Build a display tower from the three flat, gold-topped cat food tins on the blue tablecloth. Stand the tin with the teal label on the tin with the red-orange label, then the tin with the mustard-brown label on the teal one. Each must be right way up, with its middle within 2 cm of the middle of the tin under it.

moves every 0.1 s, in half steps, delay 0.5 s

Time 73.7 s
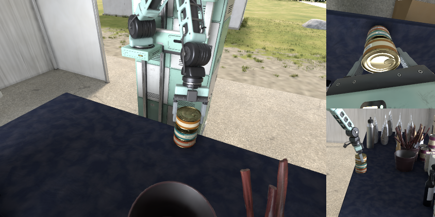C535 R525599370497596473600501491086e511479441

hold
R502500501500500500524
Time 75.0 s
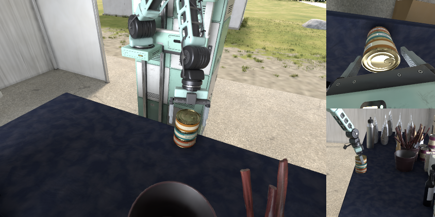C535 R525600370497596473600500491110e511479440

R482436549
R481460544
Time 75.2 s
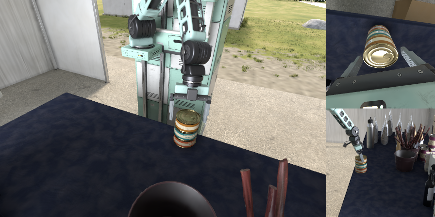C535 R525596370497596472600500491110e510478442

R487476532
R494488517
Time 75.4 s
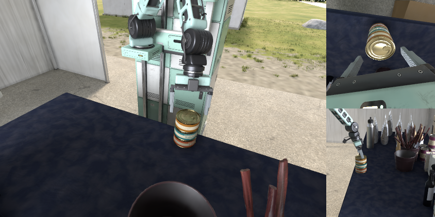C535 R525585372497596472600500491110e506470448

hold
hold
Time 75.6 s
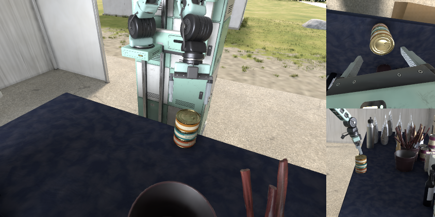C535 R523579375498596472600500491110e505468451

hold
hold
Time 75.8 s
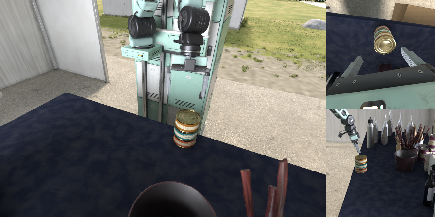C535 R521576379497596472600500491110e503464456

hold
hold
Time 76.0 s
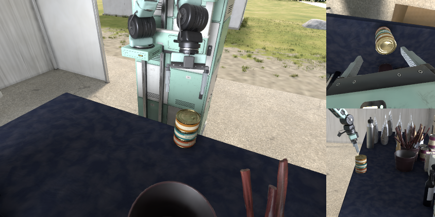C535 R521575381497596472600500491110e502462458

hold
hold
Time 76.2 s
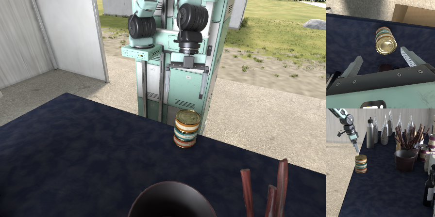C535 R521575381497596472600500491110e502462458

hold
hold
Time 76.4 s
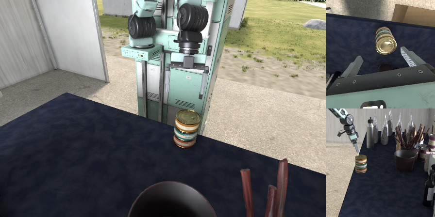C535 R521575381497596472600500491110e502462458

hold
hold
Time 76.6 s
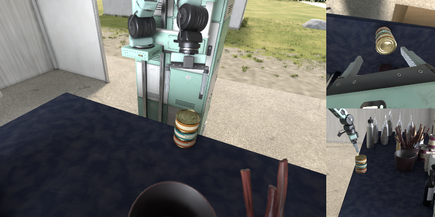C535 R521575381497596472600500491110e502462458

hold
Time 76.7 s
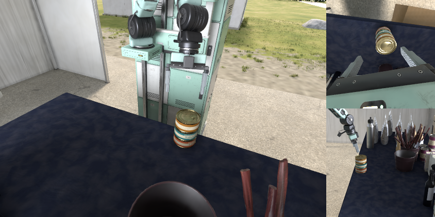C535 R521575381497596472600500491110e502462458

hold
hold
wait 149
done
